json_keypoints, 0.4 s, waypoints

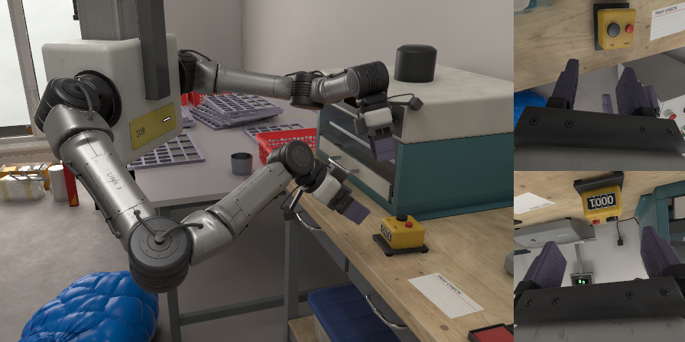R 590 -50 119, 69 38 -62, -48 88 0, 94. L 638 78 196, 30 -15 -94, 28 -93 24, 48. Base. Camera 706 -971 557, -31 87 -37, 94 34 -1
{"right": {"points": [507.0, -95.0, 193.5, 617.3, -99.5, 119.6, 562.3, 0.2, 119.1]}, "left": {"points": [602.0, 96.3, 309.0, 647.2, 46.6, 203.9, 628.1, 109.8, 187.7]}, "base": [0.0, 0.0, 0.000]}

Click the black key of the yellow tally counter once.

{"right": {"points": [505.3, -90.6, 191.7, 615.4, -94.8, 117.6, 560.4, 4.9, 117.6]}, "left": {"points": [590.1, 109.1, 312.5, 656.8, 41.1, 220.1, 617.0, 142.0, 186.8]}}
